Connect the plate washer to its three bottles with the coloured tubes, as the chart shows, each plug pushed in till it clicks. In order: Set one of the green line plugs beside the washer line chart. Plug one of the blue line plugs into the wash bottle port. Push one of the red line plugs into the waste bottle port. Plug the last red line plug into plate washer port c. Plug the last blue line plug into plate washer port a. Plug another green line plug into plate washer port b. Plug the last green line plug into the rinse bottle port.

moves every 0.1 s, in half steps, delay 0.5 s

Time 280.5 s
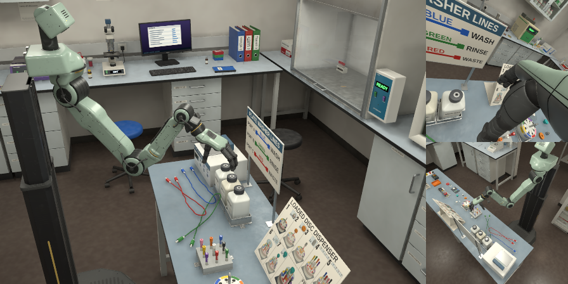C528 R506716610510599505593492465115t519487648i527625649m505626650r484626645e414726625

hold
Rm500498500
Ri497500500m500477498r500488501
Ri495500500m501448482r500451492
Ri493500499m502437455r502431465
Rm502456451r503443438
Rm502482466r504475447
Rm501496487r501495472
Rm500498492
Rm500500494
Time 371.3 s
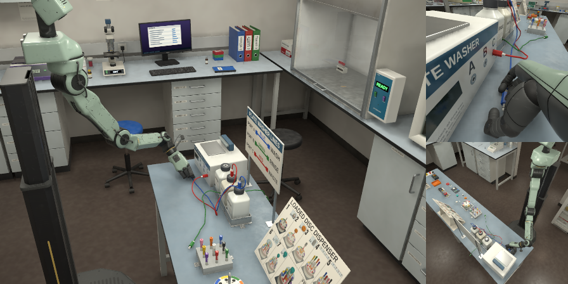C528 R468805726547587517534500406025t522526629i522587630m508552590r487549580e382723681

hold
R500478500t500502500i500499500
R500456498500498500500t500505500i501495500
R502450494500482500500t500508500i501492500
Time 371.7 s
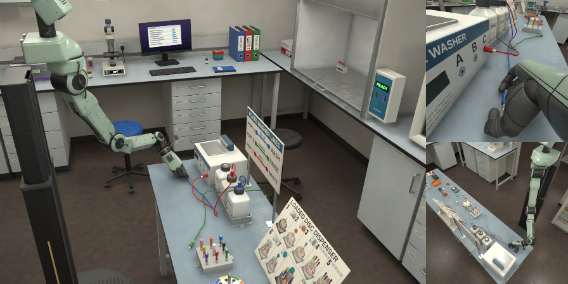C528 R461805726547587517534500406025t522526629i522587630m508552590r487549580e376726677

R505456486498468500500t500510500i501490501
R505472480496454500500t500508500i500496501
R508492477496442502500t500505500i501495500
R508504476498438502500t500495499i501497499
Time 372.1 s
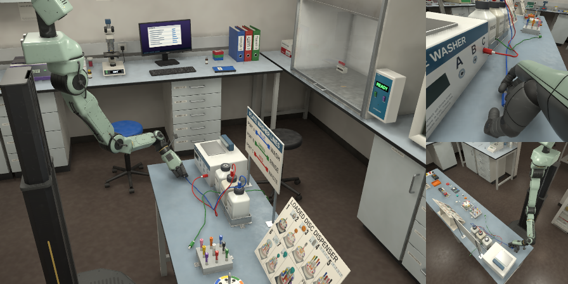C528 R460802726547587517534500406023t522527629i522586630m508552590r487549580e375727676

R508506478498440500500t500494500i500499500
R506504478498442498500t500498500i500499500
R505504480498448498500t500503500
R505504482498454500500t500505500
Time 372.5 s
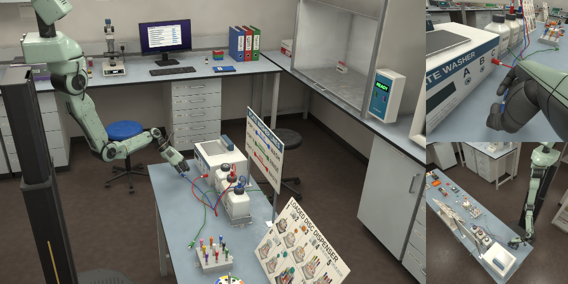C528 R461794724539588527559499419008t522537629i523577631m508552590r487549580e369732664

R505504484498458500500t500501499i500498499
R507504486498460500500t500505497i501493497m500500497r500500498
R505504486498462500500t500501500i500500501m499500500r500499500
R505502488500462500500t500501500i500499500
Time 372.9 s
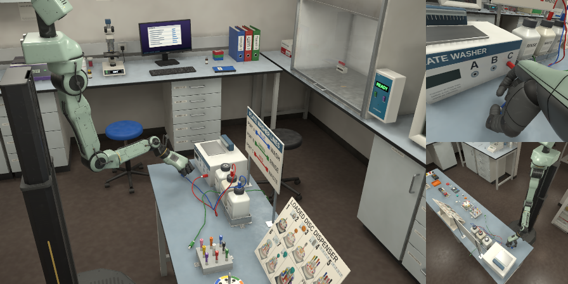C528 R461795720525589538585499448011t522533629i524575631m508552590r487549580e360736649

R505502488498462500500t500500502i500503502r500500501
R507502488498464500500i500502500
R507502488498464502500
R505504488498462502500
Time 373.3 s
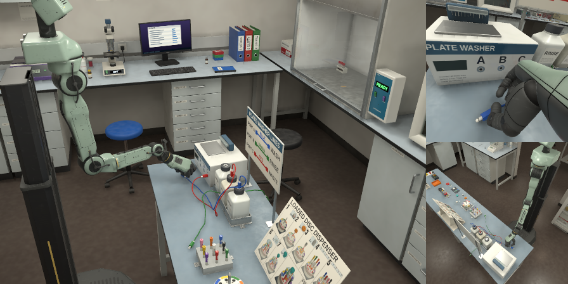C528 R462796717510590542598499479005t522538627i524572629m508552589r487549579e357737644

R505504488498458500500
R507504488498456500500
R505504488498462502500
R502500494498480502500
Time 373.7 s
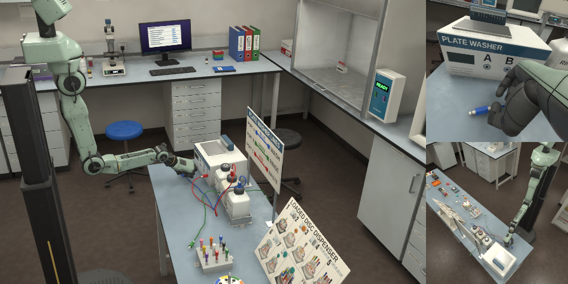C528 R463797714497591542599499511005t523539629i524573630m507552589r487548580e359737643

R500500498
hold
R500500500500500500500
R500500500
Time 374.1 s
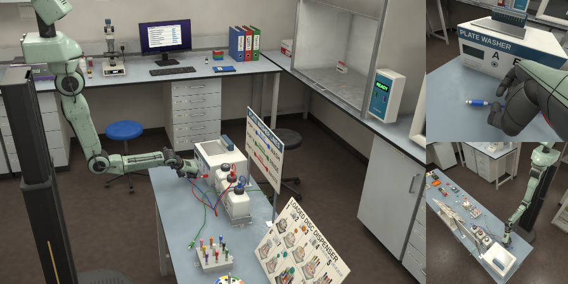C528 R463798712485591538593499537005t523539629i524574630m507552589r487548580e366736645

hold
R500504504500494500500
R499510512500482500500
R497518518500474500500
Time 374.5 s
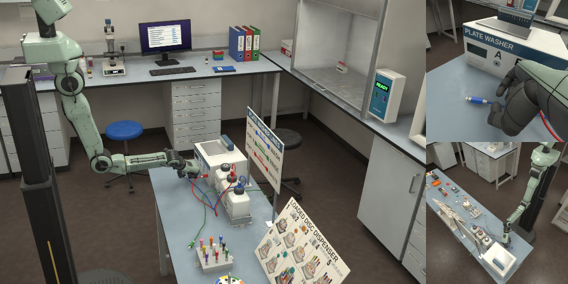C528 R463798711481591536589500546005t523539629i524574630m507552589r487548580e369735645

R496522522500476500500
R495524520500480500500
R493522514500488500500
R493518510500494500500
